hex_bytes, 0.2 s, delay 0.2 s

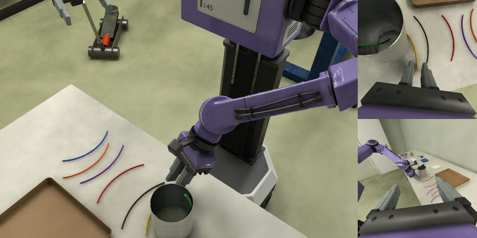R -222 443 763, 49 26 -83, -86 0 -51, 94. L -9 712 451, -44 86 -24, -49 0 87, 22. Camera 742, 0 74 68, 100 0 0

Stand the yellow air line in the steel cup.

8008008008008008000007F37FA81F800800800C37
